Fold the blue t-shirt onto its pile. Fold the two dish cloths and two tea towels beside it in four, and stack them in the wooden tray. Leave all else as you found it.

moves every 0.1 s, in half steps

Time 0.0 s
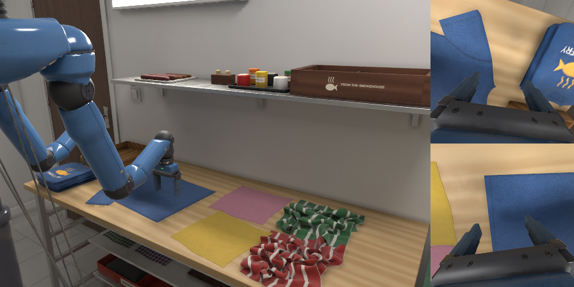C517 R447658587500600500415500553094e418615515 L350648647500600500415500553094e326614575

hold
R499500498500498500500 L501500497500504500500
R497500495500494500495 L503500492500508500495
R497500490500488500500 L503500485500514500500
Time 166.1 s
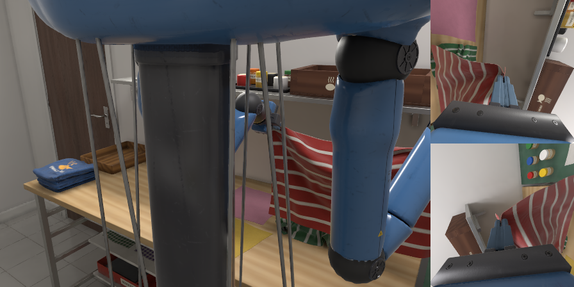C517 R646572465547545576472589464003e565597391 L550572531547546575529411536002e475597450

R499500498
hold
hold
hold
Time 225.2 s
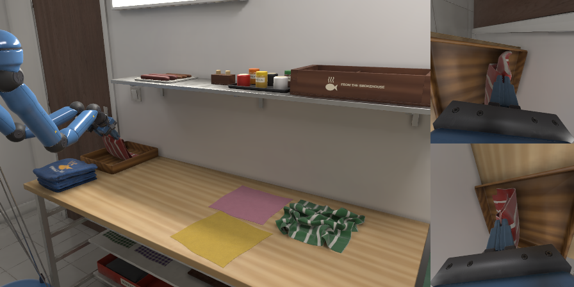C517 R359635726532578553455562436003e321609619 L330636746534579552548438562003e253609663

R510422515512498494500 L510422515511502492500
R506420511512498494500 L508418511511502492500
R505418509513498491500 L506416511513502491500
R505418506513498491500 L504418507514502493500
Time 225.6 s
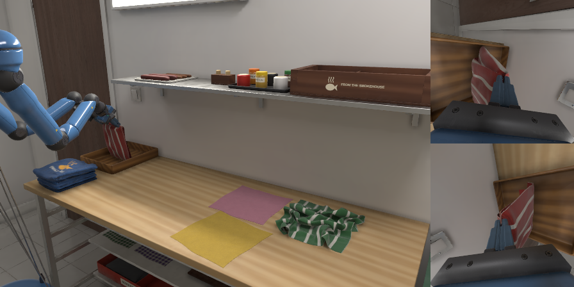C517 R360617728535571561460570441003e321608621 L332618749539571558545430555003e255607664

R503420505514498493500 L505420504514502493500
R497426495511498494500 L497426495510502493500
R489434483509498495500 L489432483508502494500
R482444473507498496500 L483444475
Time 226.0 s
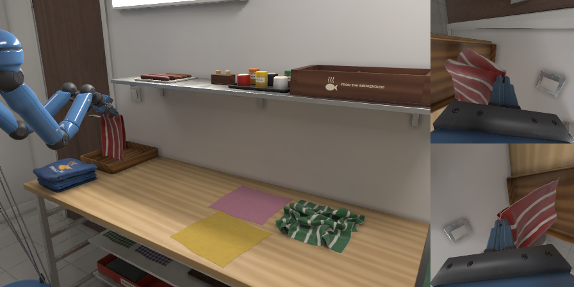C517 R359602727537564567464576447003e321607622 L331602747544564563542424549003e256607665

R477456469505500497500 L477456469505500497500
R479468473 L481468472
R484480479501500497500 L486480478502502499500
R493492490 L492490489
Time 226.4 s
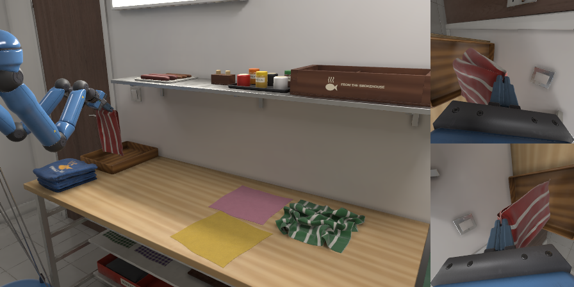C517 R355596721538562568465578448003e320609620 L327596741545563564542422547003e254609662

R499498498
hold
hold
hold
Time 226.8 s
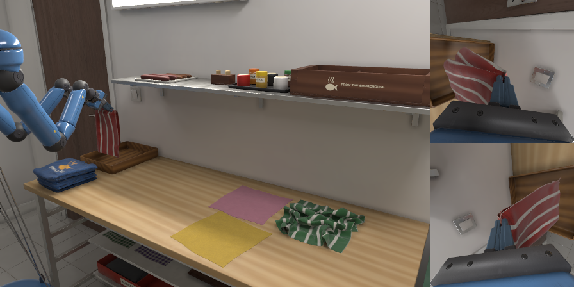C517 R355596721538563568465578448003e319609620 L327596741545563564542422547003e254609662

L499498498502500499500
R499500498
L500500500
hold
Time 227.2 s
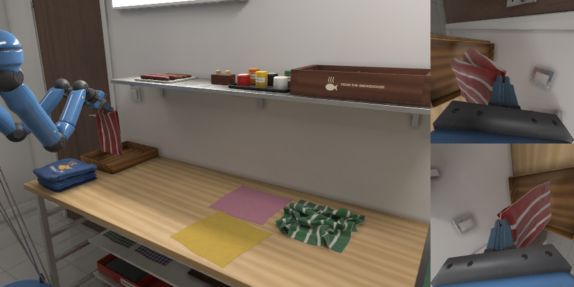C517 R355596721538563568465578448003e319609620 L327596741545562564541422547003e254609662

hold
hold
hold
hold
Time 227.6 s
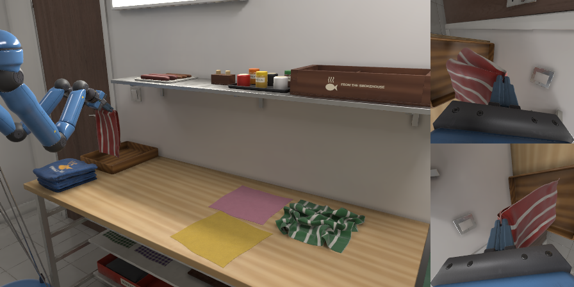C517 R355596721538563568465578448003e319609620 L327596741545562564541422547003e254609662

B500495500
B499487500
B498477500
R508500494503500501500 B497468500
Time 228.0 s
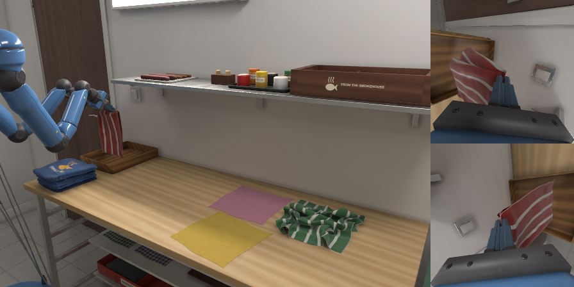C517 R360596718538562568465578448003e324609617 L331596738545562564541422547003e258609659

B497460500
B497454500
R503498496 B496450500
B496447500
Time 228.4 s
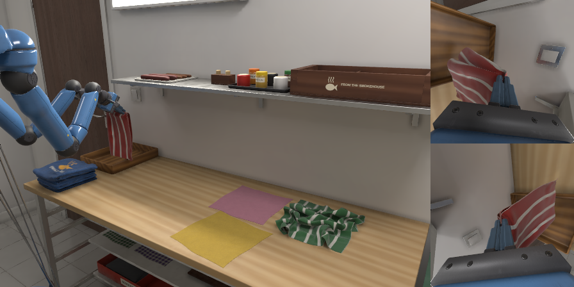C517 R375596706538562569465578449003e340609604 L347596726545562564541422547003e274609647

B496444500
B496444501
B495445501
B495447500
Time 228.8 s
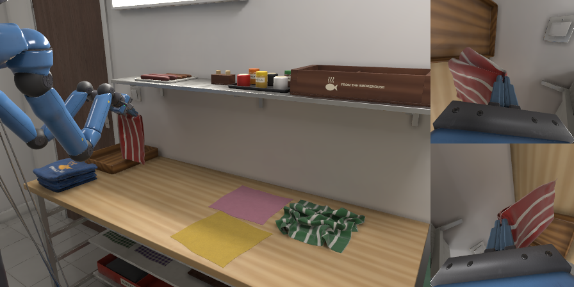C517 R395596691537562569465578448003e360609589 L367596711545562564541422547003e294609632

B496451499
B497456500
B497463500
B498471500
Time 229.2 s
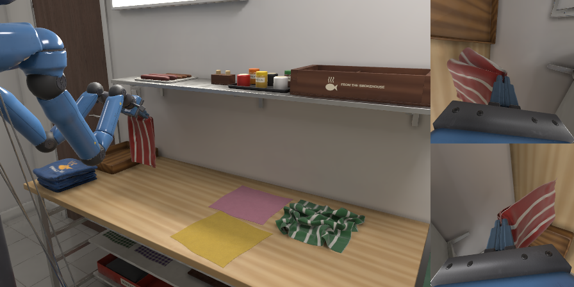C517 R413596677537562569465578449003e376609577 L385596698545562564542422547003e310609620

B499480500
B499488500
hold
hold
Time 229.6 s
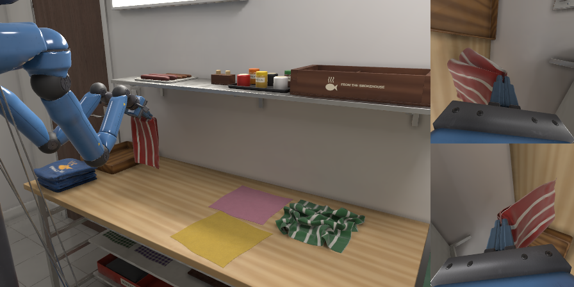C517 R417596675537562569465578449003e381609573 L389596695545562564542422547003e315609616

hold
hold
hold
hold
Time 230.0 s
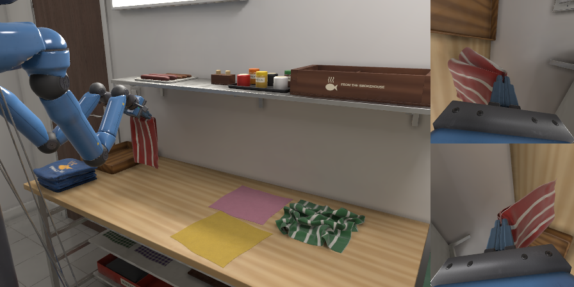C517 R416596675538562569465578448003e380609574 L388596696545562564541422547003e315609616

B500500500
hold
hold
hold
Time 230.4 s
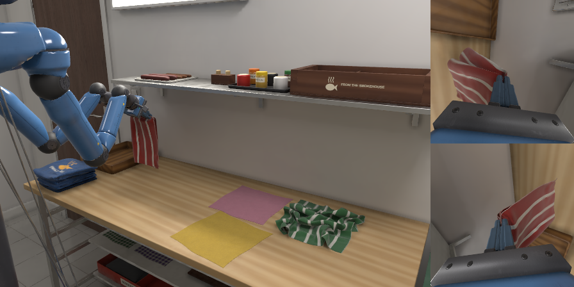C517 R416596675538562569465578449003e380609574 L388596696545562564541422547003e315609616

hold
hold
hold
hold
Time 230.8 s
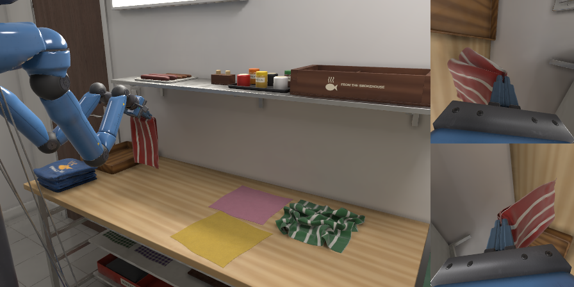C517 R416596675537562569465578449003e380609574 L388596696545562564541422547003e315609616

hold
hold
hold
B496500500
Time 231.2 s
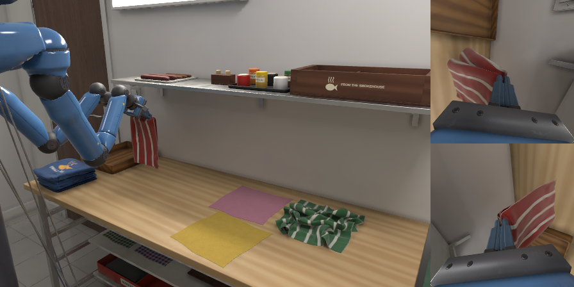C517 R416596675538562569465578448003e380609574 L388596696545562564541422547003e315609616

B484498500
B468497500
B455495500
B449495500
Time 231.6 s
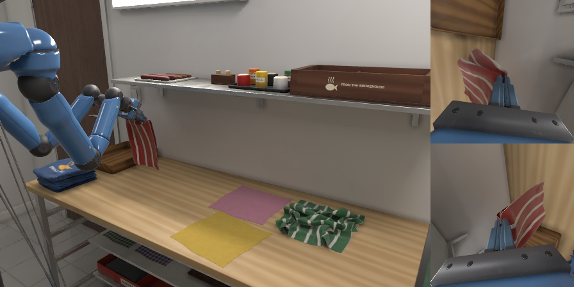C517 R410597663537562569465578448003e375609563 L382597683545563564542422547003e309609606

B449495500
B456496500
B469496500
B487498500
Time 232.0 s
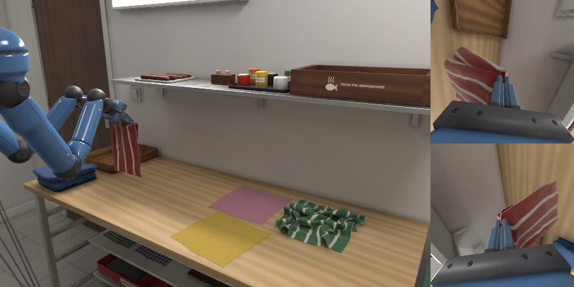C517 R400594644538561569465579449003e366609545 L372594664545562564541421546003e300609587

hold
hold
hold
hold
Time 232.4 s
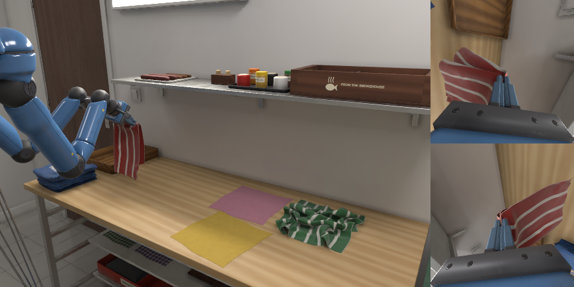C517 R403597648537562569465578448003e366609545 L374597668545563564542422547003e301609588

hold
hold
hold
hold
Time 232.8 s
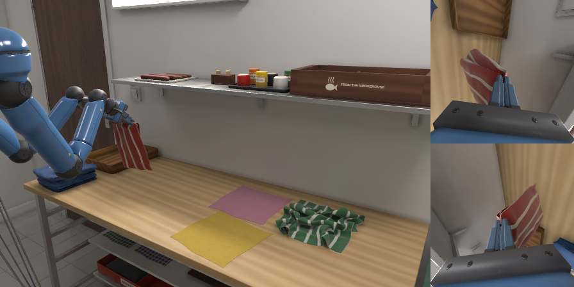C517 R401595646538562569465578449003e366609545 L373595666545562564541422547003e300609587

hold
hold
hold
hold
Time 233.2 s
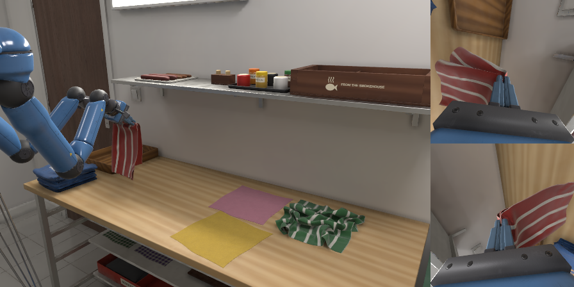C517 R402596647537562569465578448003e366609545 L374596667545563564541422547003e301609587

hold
hold
R495502491 L495502491
R489504479498500501500 L489502479498498501500
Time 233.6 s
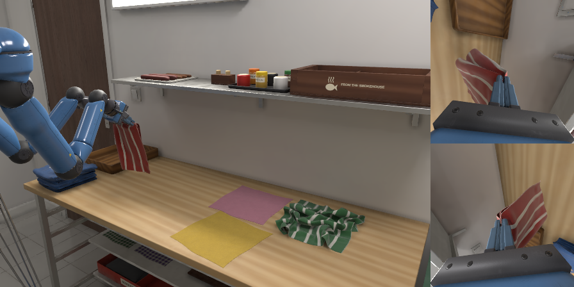C517 R401596645537562569465578448003e366609544 L373596665545563564541422547003e300609587

R482504466498502501500 L482504465
R478506453496502502500 L476506454498498501500
R472510442496502502500 L471510445496498502500
R468516438496504502500 L467516436495496503500
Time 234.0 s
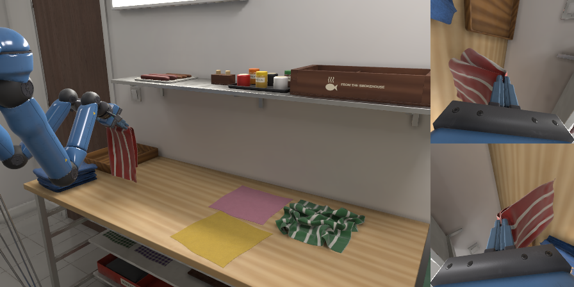C517 R395598634538564567463576447003e363613538 L367598654543565563541424550003e296613581

R467520436494504501500 L464520435495496503500
R467522436494502501500 L465522437496496502500
R466524439495502503500 L467524441496496502500
R467526441495502503500 L467526441495498503500
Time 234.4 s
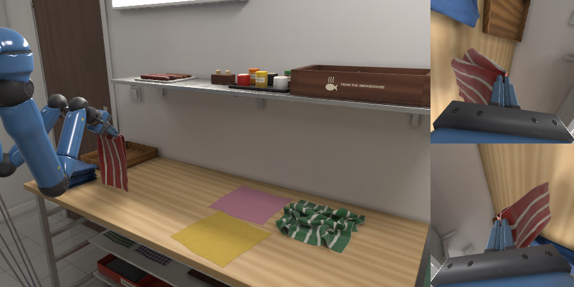C517 R388603620538567563461574445003e359618526 L360603641540567562541426553003e289618572

R466526443496502502500 L466526443495498503500
R467530445495504503500 L464528444495496503500
R467532445491502505500 L467532445493498504500
R466536448488500506500 L465536446490498507500
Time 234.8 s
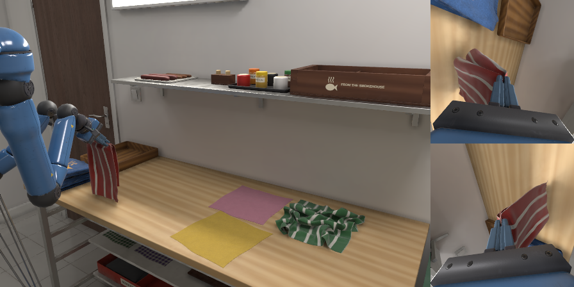C517 R380610607537572559458570442003e356621515 L352610628537571559542430558003e279621564

R466542448488500506500 L464540449488498508500
R467546450487500509500 L465544450486500507500
R465548450487500509500 L465550450486500507500
R463552451486500507500 L465552450487500509500
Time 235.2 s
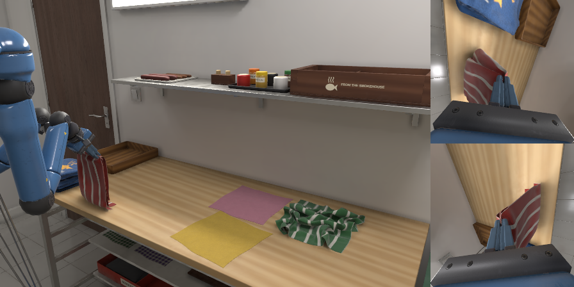C517 R374619598533578553454562436003e355623504 L345619618533578553545438564003e270623558

R466552452486500507500 L466552452487500509500
R467552454485500510500 L467554454485500510500
R467554454483500511500 L467554454483500511500
R467554454481500512500 L466554452480500510500
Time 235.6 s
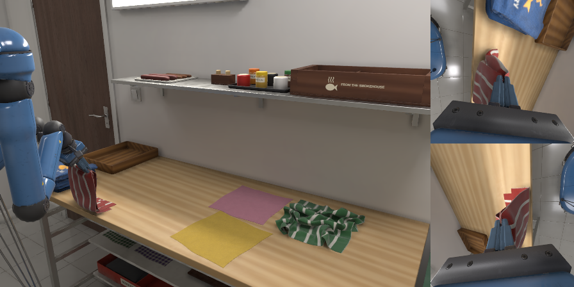C517 R365633586526587542450549429003e356623494 L336633606526587542550450571003e260623553

R465556450480500513500 L464556449479500511500
R464556449478500514500 L464556449478500514500
R470558455478500514500 L470558455478500514500
R476560463478500514500 L474560464478500514500
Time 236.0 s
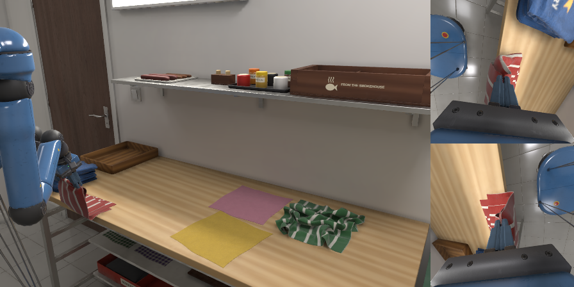C517 R358644577518594529446534423003e357622487 L330644597518594529554465577003e253622550

R484562477478500514500 L484564477478500514500
R492564488480500513500 L491566487480500513500
R497560495483500511500 L496558493483500511500
R498552496487500509500 L498550496485500510500
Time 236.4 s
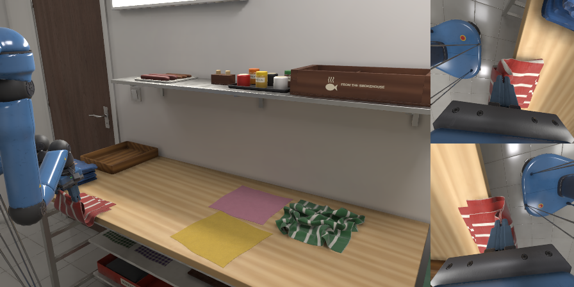C517 R356659573508599513444515419003e356622488 L327659593508599514556484581003e253622550

R498538496489500506500 L497538499488500506500
R498526496493500504500 L499526498493500504500
R499514498496500502500 L499514498
R500504500498500501500
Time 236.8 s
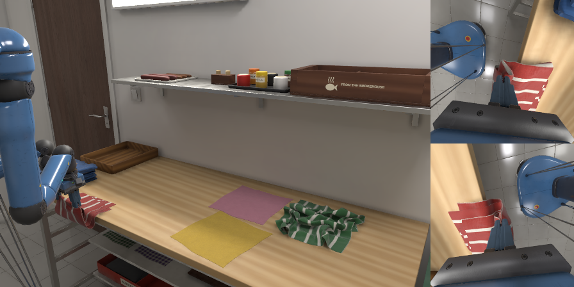C517 R356665572506599509443510418003e356622489 L327665593505599509557490582003e255622550

hold
L500498500498500501500
hold
hold
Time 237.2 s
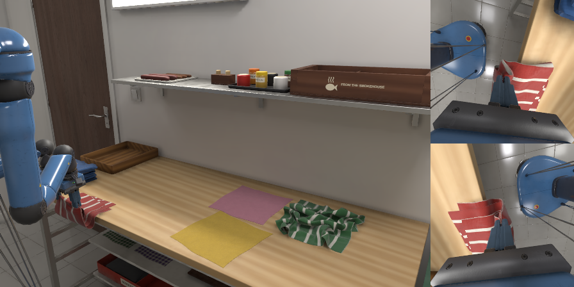C517 R356665572505599509443510418003e356622489 L327664593505600508557490582003e255622550

hold
hold
R502488504502500499500 L501490502504500498500
R505476506505500497500 L504478507507500496500
R508464512508500494500 L508464512508500494500
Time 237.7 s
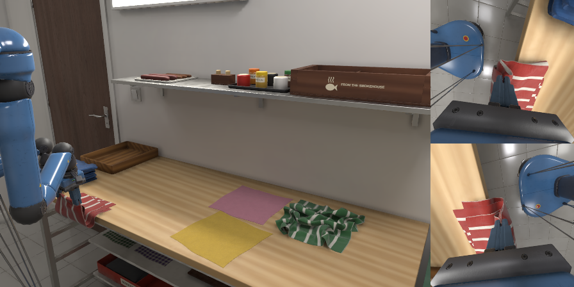C517 R356662573506599511443512419003e356622489 L327662593507599511557487581003e255622550

R513454516512500492500 L513454516512500492500
R516444523517500489500 L516444523516500492500
R520436526519500488500 L518436527520500490500
R522432529519500488500 L521432532520500487500
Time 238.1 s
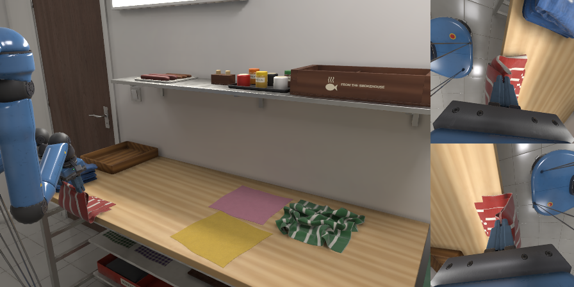C517 R360648579515596524445528421003e356622491 L331648599515596524555472579003e256622551

R524434533519500488500 L524432533519500488500
R524436537517500489500 L525434535517500489500
R527434538517500489500 L527436538517500489500
R527434540517500489500 L526436541516500492500
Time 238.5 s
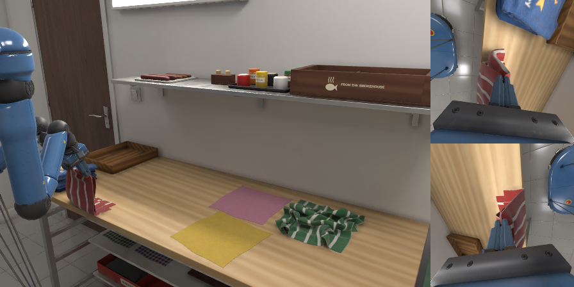C517 R366633587522590536448543426003e356623497 L337633607523590536552457574003e262623554

R528436542515500490500 L528436542516500492500
R532440544515500490500 L532438544517500489500
R533444546515500490500 L533442546515500490500
R534448548515500490500 L532448549515500490500
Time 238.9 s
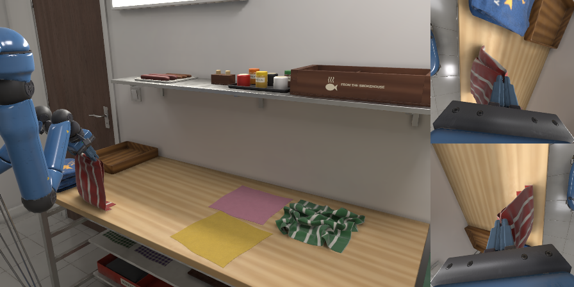C517 R373620597529584546452554431003e356622507 L344620617529584546549445568003e272622559

R535454550515500490500 L535456550516500492500
R535462550512502494500 L535462550512500494500
R536466551509502495500 L536466551508500494500
R538470557506500495500 L538470557506500495500
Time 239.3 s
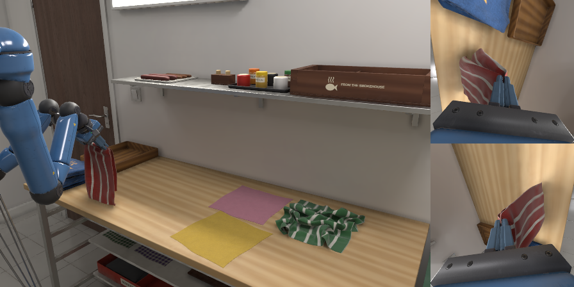C517 R380613607533579552454561436003e357621518 L351613627533579552546438564003e281621566

R540472560506500495500 L542472559507500496500
R542474559507500496500 L542474559507500496500
R543478561507500496500 L542478559507500496500
R541484562505500497500 L541482562507500496500
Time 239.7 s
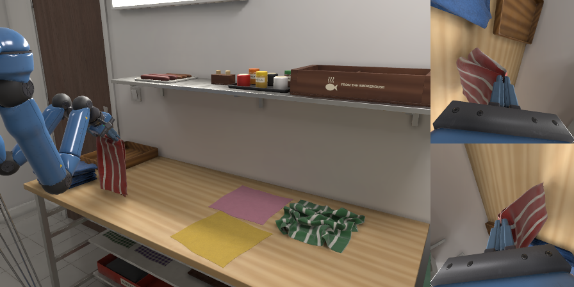C517 R391607622535575556456566439003e360617530 L362607642535575556544434561003e291617574

R543488561505500497500 L541488562504500495500
R546494566507500496500 L546496566504500495500
R548502570507500496500 L550502571507500496500
R548508570504500495500 L549506569505500497500
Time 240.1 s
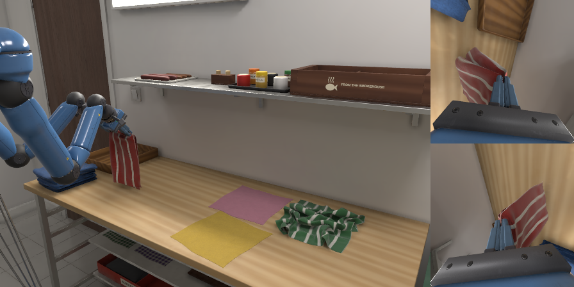C517 R401606637537572559457569441003e365612539 L372606657537572559543431558003e299612582

R543512561504500495500 L542510559505500497500
R524518533 L524520533
R501528502500500500500 L501530502500500500500
R480544474497500504500 L479544473496500502500
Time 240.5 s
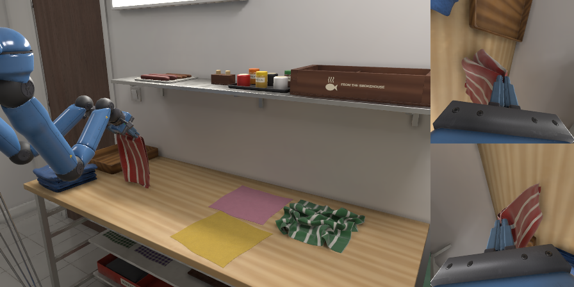C517 R405612643537572559458570442003e367610542 L376612663537572559542430558003e301610585

R468556456494500505500 L467554454493500504500
R464556449493500504500 L467556450493500504500
R468552451493500504500 L468552451493500504500
R469550453493500504500 L467550454493500504500
